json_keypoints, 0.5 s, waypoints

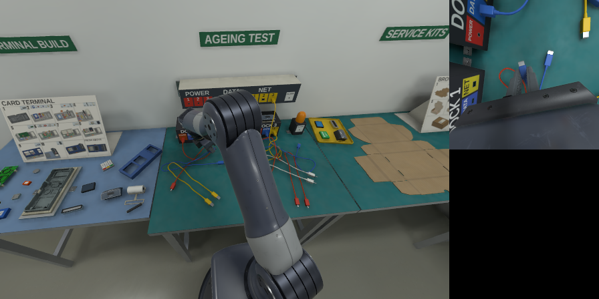R 582 151 56, 16 -31 -94, -88 -48 1, 13. Base. Head -6 47. Camera 21 146 654, 68 -7 -73, -10 -99 0
{"arm": {"points": [562.8, 188.2, 168.8, 596.5, 158.6, 56.3, 567.2, 142.6, 56.6]}, "base": [0.0, 0.0, 0.000], "head": [-0.104, 0.821]}

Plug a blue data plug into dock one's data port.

{"arm": {"points": [557.5, 223.9, 168.5, 598.2, 211.3, 55.9, 588.6, 193.8, 56.2]}, "base": [0.2, 0.0, 0.000]}
